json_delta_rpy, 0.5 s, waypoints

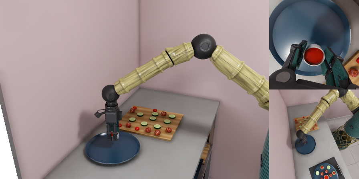R 890 -36 877, -1 0 -100, 24 -97 0, 49. Base. Camera 383 1049 1659, 31 -86 -41, -94 -33 -1

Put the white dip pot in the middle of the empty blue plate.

{"arm": {"position": {"x": 1.2, "y": 16.4, "z": -4.5}, "rotation": {"roll": 0.2, "pitch": -0.2, "yaw": 0.0}, "grip": 0.41}}
